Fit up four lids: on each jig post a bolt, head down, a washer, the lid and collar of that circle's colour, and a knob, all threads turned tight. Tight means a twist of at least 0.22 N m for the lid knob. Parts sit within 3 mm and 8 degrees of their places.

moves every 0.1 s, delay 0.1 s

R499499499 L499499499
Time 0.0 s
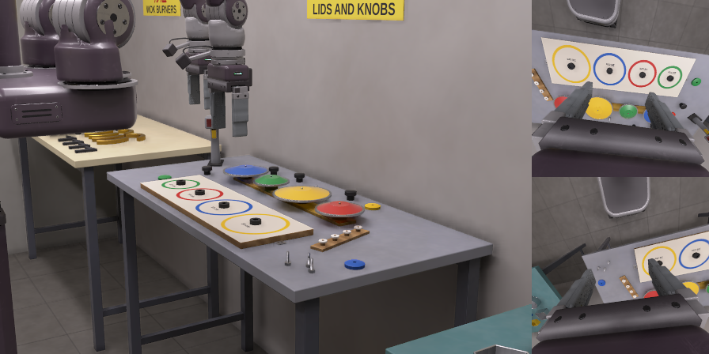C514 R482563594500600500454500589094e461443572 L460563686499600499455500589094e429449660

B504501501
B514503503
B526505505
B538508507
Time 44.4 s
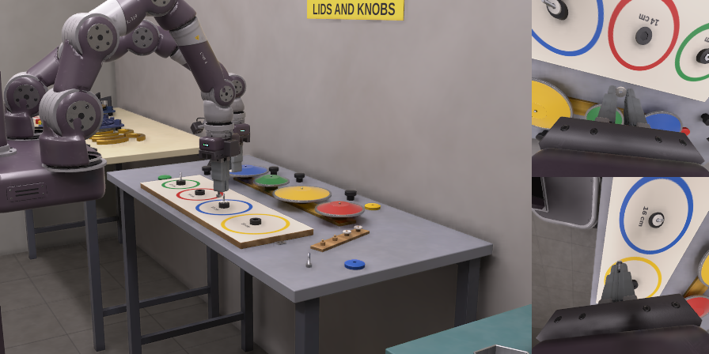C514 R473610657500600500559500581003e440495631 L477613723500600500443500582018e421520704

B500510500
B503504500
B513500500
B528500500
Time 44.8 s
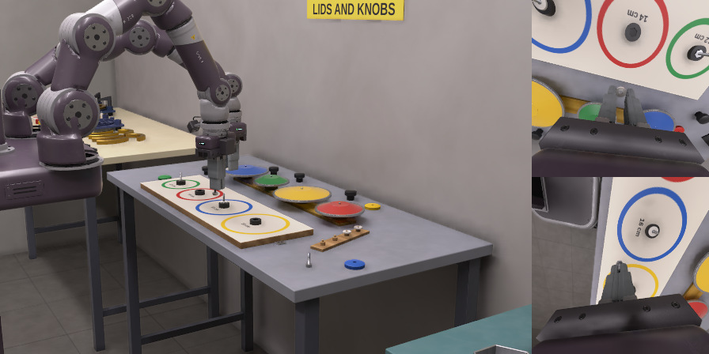C514 R471609660501600500559500581003e438495636 L476612726500600500443500582018e418520709

B540500500
B547500499
B547500499
B540501500
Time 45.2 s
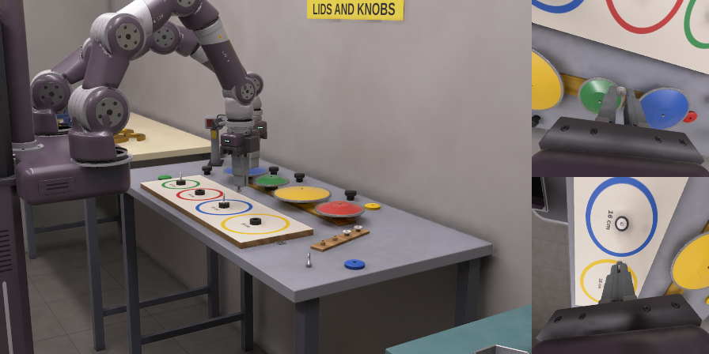C514 R487610670500600500559500581003e452495644 L492613736499600500443500582018e432520717

B529501500
B514500500
hold
hold
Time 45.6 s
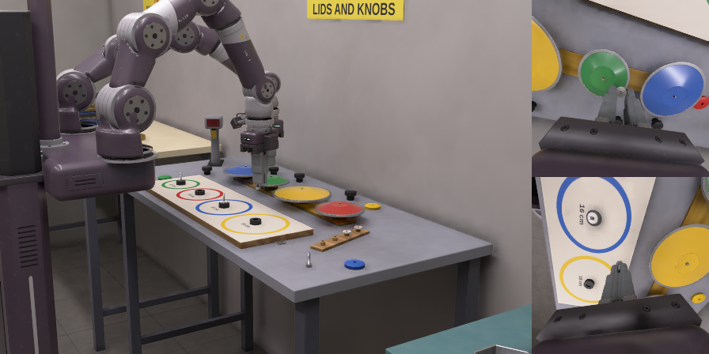C514 R496610675500600500559500581003e462495651 L501613742499600500443500582018e443519724

hold
hold
hold
hold
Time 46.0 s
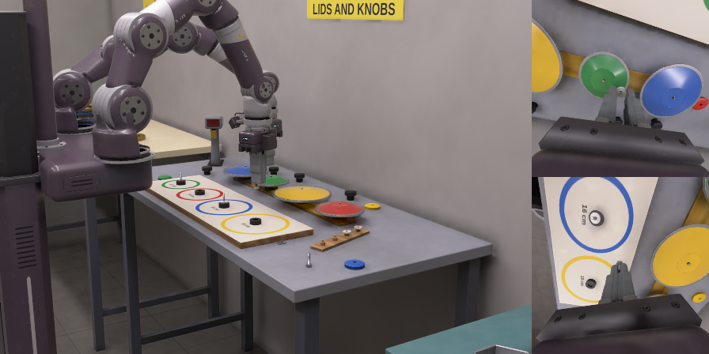C514 R496610675500600500559500581003e462495651 L500613741499600500443500582018e443520724

hold
hold
hold
R493499507500496500500 L490499505
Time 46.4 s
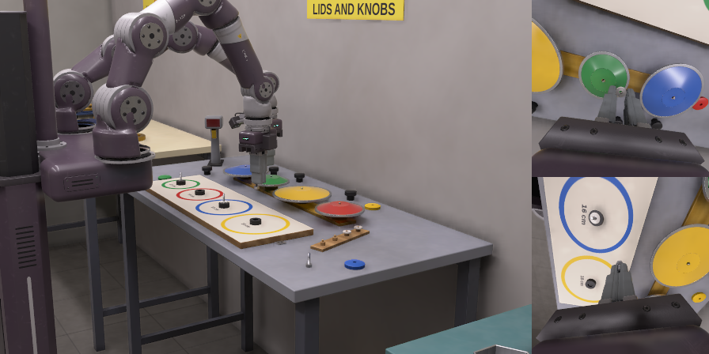C514 R496610675500600500559500581003e462495651 L500613741499600500443500582018e443520724

R485499514500492500500 L479499510
R476499522500487500500 L466499516
R470499529500483500500 L457499520
R468499532500482500500 L454499522
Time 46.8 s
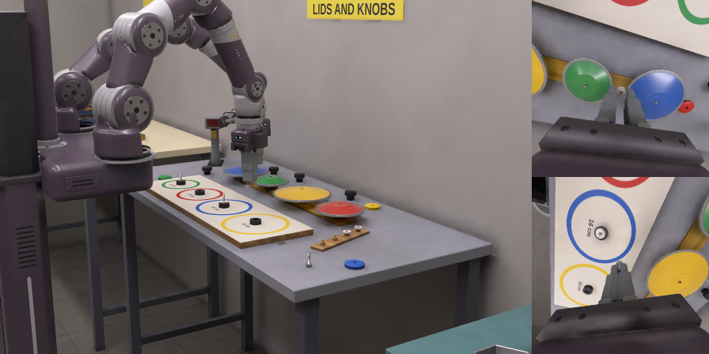C514 R488610682501600499546500589003e459495654 L489613747500600500443500582018e438515726

R467499533501481501500 L454499523
R467499533501481501500 L453499523
R467499533501481501500 L452499523
R467500533501481500500 L452499523
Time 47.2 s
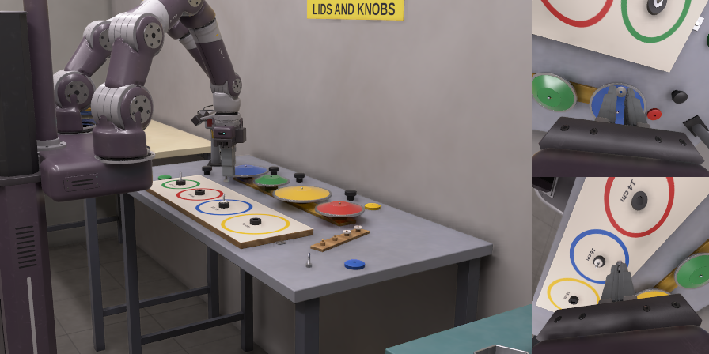C514 R474610696501600499519501598003e452495662 L469613757500600499443501582018e428506732

R467501533501481500500 L453500523
R468508531500482501500 L455500522
R472516527500484501500 L460499519
R482518518501489501500 L474499513
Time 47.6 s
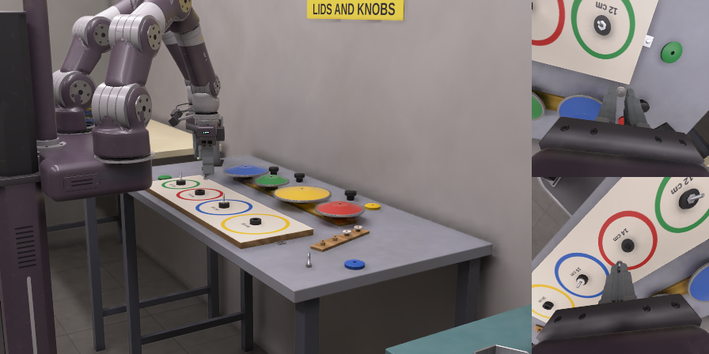C514 R460613710501600498492502600003e444498670 L449613766501600499443501582018e417501738

R492516509 L488499505
R498510502501498500500 L496499500501500501500
R499505499501499500500
hold
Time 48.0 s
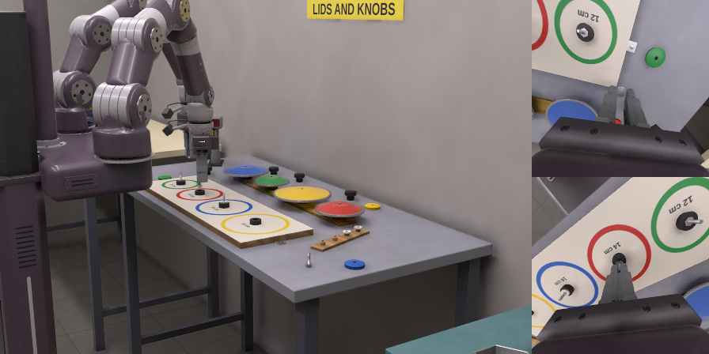C514 R457619714500600499484501599003e443504676 L444613769500600500443500582018e414500740

hold
R500499499
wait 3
R500499498
L501499498
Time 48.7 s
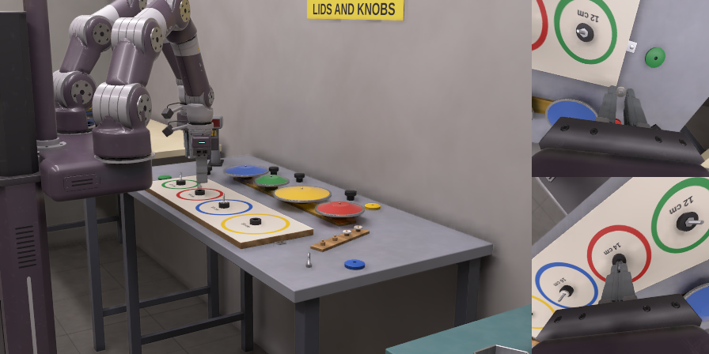C514 R456619714500600500484500599003e443504676 L444613769500600500443500582018e414500740

hold
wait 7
R500500499
R500502499500499500500
R500504499
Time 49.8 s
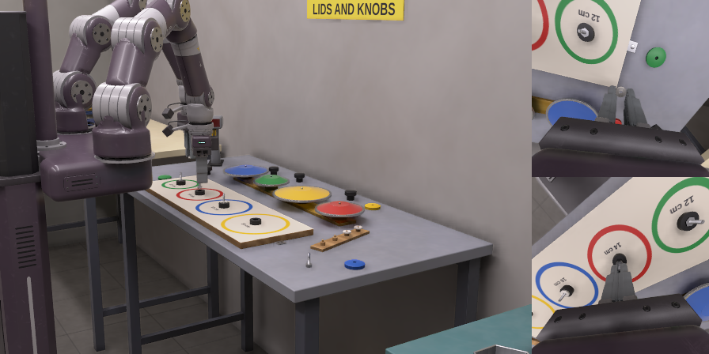C514 R457619714500600500484500599003e443504676 L444613769500600500443500582018e414500740

R500504499500499500500
R500503499
R500503499
R500503499
